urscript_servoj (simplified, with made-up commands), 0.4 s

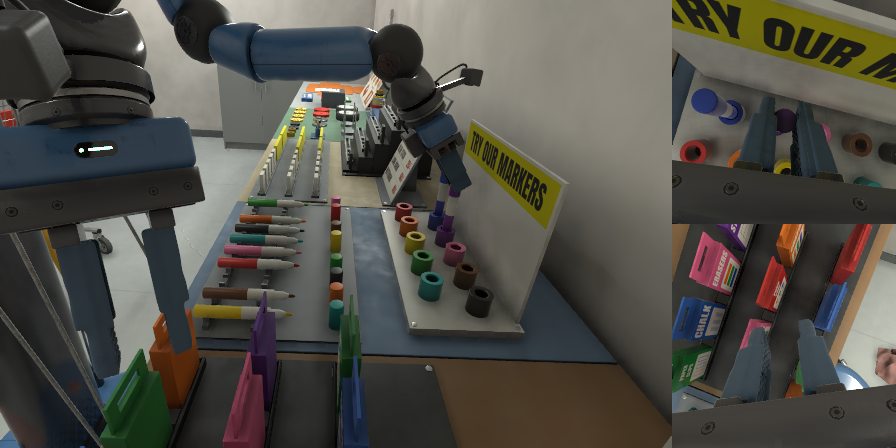R joints 19 -17 130 -16 -92 -143, 347 -378 176, 23 -38 -90, -86 -50 -1, 27. L joints -22 24 71 -17 -64 -149, 664 40 133, 57 6 -82, 9 -100 0, 18. Torso joints 803. Base. Camera 453 -544 346, 2 88 -47, 100 0 5
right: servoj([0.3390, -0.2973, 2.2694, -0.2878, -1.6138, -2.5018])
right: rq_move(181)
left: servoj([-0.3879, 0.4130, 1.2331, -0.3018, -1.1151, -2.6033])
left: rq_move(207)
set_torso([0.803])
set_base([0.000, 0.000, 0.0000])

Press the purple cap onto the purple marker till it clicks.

right: servoj([0.3343, -0.2858, 2.2638, -0.2905, -1.6236, -2.5006])
left: servoj([-0.3824, 0.4123, 1.2156, -0.2855, -1.1099, -2.6069])
left: rq_move(179)
set_torso([0.801])
set_base([0.000, 0.000, -0.0005])
